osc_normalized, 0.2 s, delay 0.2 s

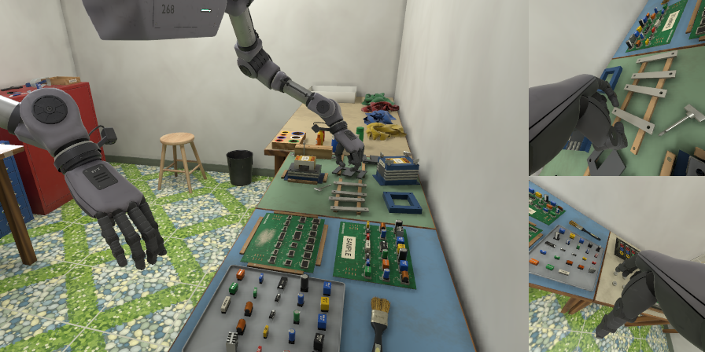R 219 -350 1000, 0 0 -100, 100 0 0, 96, tips 15 -12 123, 26 105 124, 5 106 125, -16 106 122, -40 102 103. L 327 476 844, 4 2 -100, -93 36 -3, 16, tips 15 -25 108, 23 -68 110, 5 -44 74, -11 -40 66, -27 -37 60. Base. Camera 650 -645 1316, -47 79 -40, 86 50 -2

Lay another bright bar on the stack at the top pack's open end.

[0.000, 0.000, 0.000, 0.000, 0.000, 0.000, -1.00, 0.000, 0.000, 0.000, 0.000, 0.000, 0.000, 0.000, 0.000, 0.000, 0.000, 0.000, 0.000, 0.000, 0.000, 0.000, 0.031, -0.009, -0.052, -0.013, 0.012, -0.325, 0.66, 0.000, 0.000, 0.000, 0.000, 0.000, 0.000, 0.000, 0.000, 0.000, 0.000, 0.000, 0.000, 0.000, 0.000, 0.000, 0.000, 0.000, 0.000]
